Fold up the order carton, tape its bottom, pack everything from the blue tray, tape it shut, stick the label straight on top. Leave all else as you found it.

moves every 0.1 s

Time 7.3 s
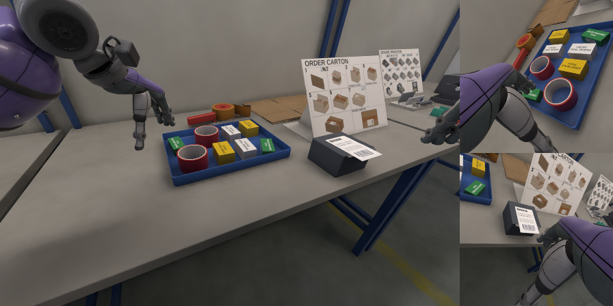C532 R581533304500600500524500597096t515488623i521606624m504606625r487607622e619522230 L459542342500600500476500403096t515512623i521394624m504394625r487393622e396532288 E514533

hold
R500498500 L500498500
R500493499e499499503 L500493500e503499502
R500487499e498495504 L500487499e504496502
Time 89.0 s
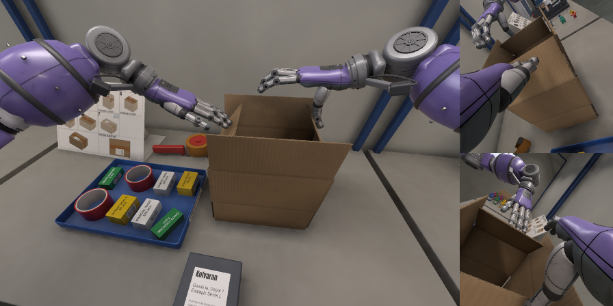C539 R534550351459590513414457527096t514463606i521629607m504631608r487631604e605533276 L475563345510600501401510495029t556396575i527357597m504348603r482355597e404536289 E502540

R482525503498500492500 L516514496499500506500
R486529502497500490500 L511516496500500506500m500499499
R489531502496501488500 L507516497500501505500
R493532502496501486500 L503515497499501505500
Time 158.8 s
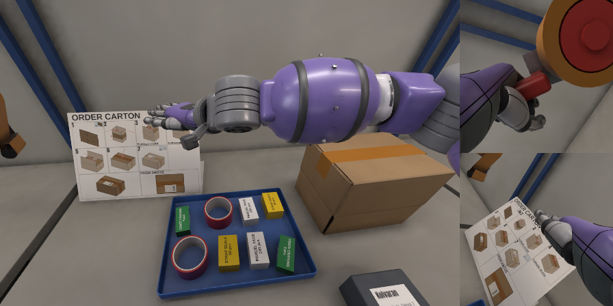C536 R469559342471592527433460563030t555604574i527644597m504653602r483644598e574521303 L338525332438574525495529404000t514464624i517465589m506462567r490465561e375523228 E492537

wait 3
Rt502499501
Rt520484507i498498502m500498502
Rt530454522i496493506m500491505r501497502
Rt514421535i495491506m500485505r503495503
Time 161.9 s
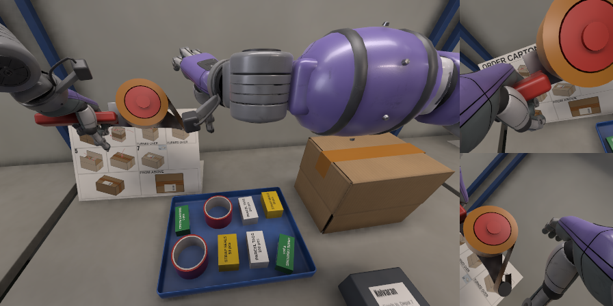C536 R480534347474574561455434561096t515470612i521623612m504624613r488625610e580517300 L430558340519598499538492408000t514464624i517465589m506463567r490465561e386520257 E492537

L555519505497494482500
L555519506498494482500
L554520506498495482500
L545516505498496485500
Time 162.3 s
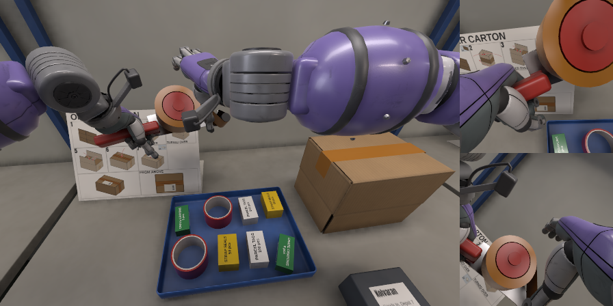C536 R480534347474574562455434561096t515470612i521623612m504624613r488625610e580517300 L455567342542591497542477412000t514464624i517464589m506463567r490465561e392525267 E492537

L526508502
L506501500501499497500e502499502
hold
L498498500
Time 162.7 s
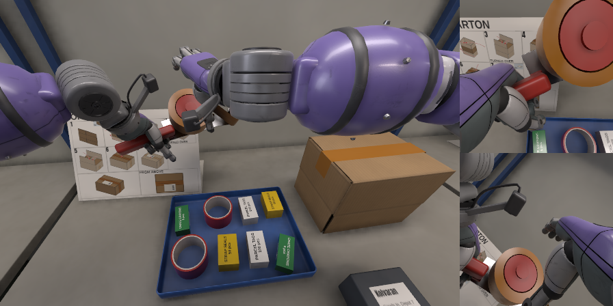C536 R480534347474574561455434561096t515470612i521623612m504624613r488625610e580517300 L462569342549587496542473414000t514464624i517464589m506463567r490465561e394526270 E492537

R498504504
R495516515500499500500 L500498500502500500500
R491525523500498500500 L500499500
R491525522
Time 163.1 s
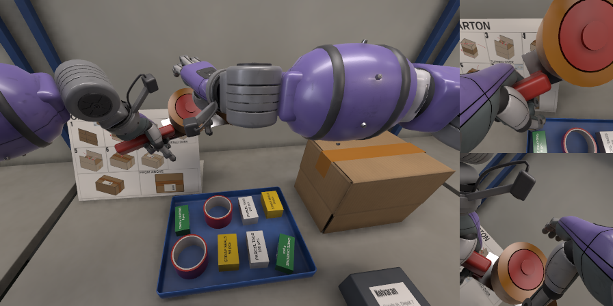C536 R478539353473575561455434560096t515470612i521623612m504624613r488625610e578521302 L462569343548587497542474413000t514464624i517464589m506463567r490465561e394526270 E492537

R492523519
R493520517e492510504
R494516513
R496509507
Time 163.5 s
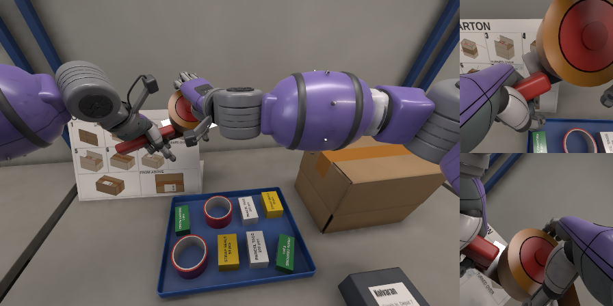C536 R475549360473574561454434560096t515470612i521623612m504624613r488625610e575527304 L462569343548587497542474413000t514464624i517464589m506463567r490465561e394526270 E492537

hold
hold
hold
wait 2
R501499500 L500498500501500500500
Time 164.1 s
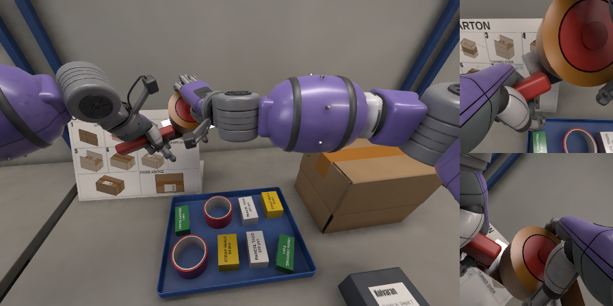C536 R475549361473574561454434560096t515470612i521623612m504624613r488625610e574527304 L462569343548587497542474413000t514464624i517464589m506463567r490465561e394526270 E492537

hold
hold
hold
Rt500503502i500497503m500496503r500495504
Rm500495504
